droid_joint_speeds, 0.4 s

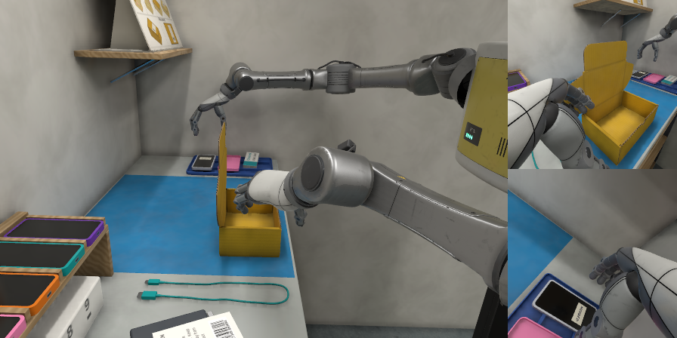R joints 55 66 -50 69 72 -53 16, 771 -547 987, 1 0 -100, 100 -1 1, 82, tips 11 2 134, 25 100 135, 6 100 135, -11 101 132. L joints 45 65 -58 127 56 -32 63, 563 98 1003, -13 -59 -80, -90 41 -15, 91, tips 10 2 134, 25 -105 135, 7 -105 135, -12 -105 131. Torso joints 746. Base. Camera 611 739 1316, 0 -94 -34, -100 -1 3

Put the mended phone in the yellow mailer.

[-0.04, 0.07, 0.01, 0.12, -0.02, 0.00, 0.07, 0.20, 0.000, 0.000, 0.000, 0.000, 0.000, 0.000, 0.000, 0.000, 0.000, 0.000, 0.000, 0.000, -0.03, 0.03, 0.03, 0.06, -0.05, -0.01, 0.04, 0.12, 0.000, 0.000, 0.000, 0.000, 0.000, 0.000, 0.000, 0.000, 0.000, 0.000, 0.000, 0.000, 0.000, 0.043, -0.010, -0.012]
